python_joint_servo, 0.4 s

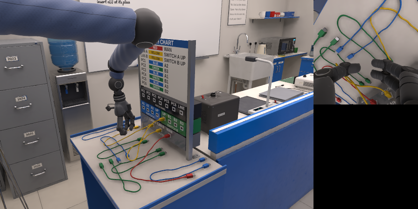R joints 84 20 -113 99 -72 -16 131, 706 -54 909, 9 -11 -99, 78 63 0, 24, tips 0 -24 158, 15 23 160, -15 23 161. Torso joints 905. Base. Camera 182 -1051 1464, 55 76 -34, 80 -59 -2
arm.servo_j([1.470, 0.349, -1.973, 1.733, -1.253, -0.281, 2.283])
arm.gripper.move(0.024)
arm.move_thumb(0.000, -0.024, 0.158)
arm.move_index(0.015, 0.023, 0.160)
arm.move_middle(-0.015, 0.023, 0.161)
torso.move(0.905)
base.move(0.000, 0.000, 0.000)

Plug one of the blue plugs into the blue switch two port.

arm.servo_j([1.508, 0.287, -2.095, 1.800, -1.281, -0.209, 2.824])
arm.move_thumb(0.000, -0.024, 0.159)
arm.move_index(0.015, 0.024, 0.160)
arm.move_middle(-0.015, 0.023, 0.160)
torso.move(0.903)
